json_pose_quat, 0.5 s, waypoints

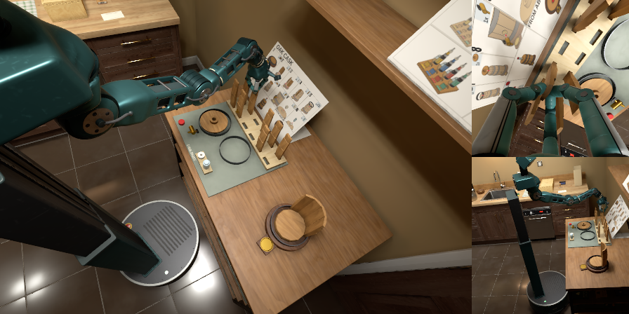R 728 3 185, 6 -2 -100, -93 35 -6, 5, tips 0 -16 153, 7 4 149, -7 4 149. Base. Camera 34 -405 925, 43 26 -86, 68 -72 12
{"arm": {"position": [0.728, 0.003, 0.185], "rotation": [0.018, -0.568, 0.822, -0.025], "gripper": 0.005, "thumb": [0.000, -0.016, 0.153], "index": [0.007, 0.004, 0.149], "middle": [-0.007, 0.004, 0.149]}, "base": [0.000, 0.000, 0.000]}

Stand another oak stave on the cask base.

{"arm": {"position": [0.714, 0.001, 0.216], "rotation": [0.017, -0.563, 0.826, -0.026], "gripper": 0.011, "thumb": [0.000, 0.012, 0.135], "index": [-0.009, -0.010, 0.135], "middle": [0.011, -0.011, 0.134]}}
